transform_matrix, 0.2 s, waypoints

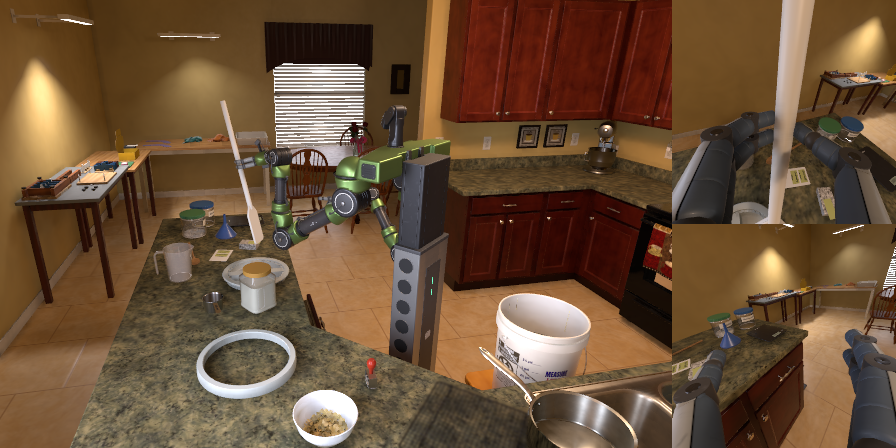R 560 -232 1162, 99 0 -11, 0 -100 0, 126, tips 0 -75 146, 12 74 147, -12 74 147. L 637 295 1414, 88 41 -25, 42 -91 0, 15, tips 0 17 144, 12 -16 146, -12 -16 146. Base. Camera -906 1570 1859, 58 -74 -35, -78 -62 1
right matrix: 0.110 -0.002 0.994 0.560 0.000 -1.000 -0.002 -0.232 0.994 0.000 -0.110 1.162; gripper: 0.126; thumb: 0.000 -0.075 0.146; index: 0.012 0.074 0.147; middle: -0.012 0.074 0.147
left matrix: 0.226 0.425 0.877 0.637 0.102 -0.905 0.412 0.295 0.969 -0.003 -0.248 1.414; gripper: 0.015; thumb: 0.000 0.017 0.144; index: 0.012 -0.016 0.146; middle: -0.012 -0.016 0.146
base: 0.000 0.000 0.000

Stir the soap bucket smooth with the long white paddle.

right matrix: 0.093 -0.002 0.996 0.560 -0.003 -1.000 -0.001 -0.232 0.996 -0.003 -0.093 1.162
left matrix: 0.207 0.142 0.968 0.645 0.033 -0.990 0.138 0.208 0.978 0.003 -0.209 1.434; gripper: 0.001; thumb: 0.000 -0.008 0.133; index: 0.012 0.006 0.137; middle: -0.012 0.007 0.136
